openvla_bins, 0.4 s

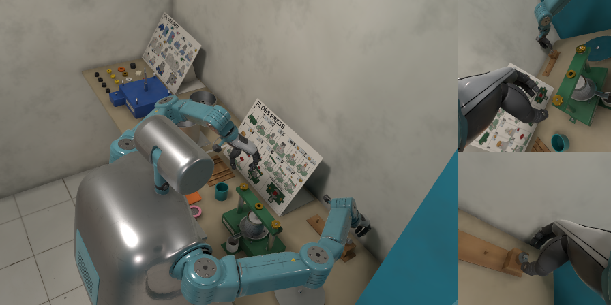R 440 294 1449, -9 73 68, 95 -14 28, 44, tips 16 17 124, 23 76 125, 6 77 125. L 48 48 1409, -10 73 68, -99 -3 -12, 44, tips 16 -17 124, 24 -76 126, 6 -76 125. Base. Camera 1264, 10 -73 -68

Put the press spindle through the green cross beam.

127 132 132 128 128 128 117 128 128 128 128 128 128 128 128 128 128 128 128 128 128 128 117 128 128 128 128 128 128 128 128 128 128 128 128
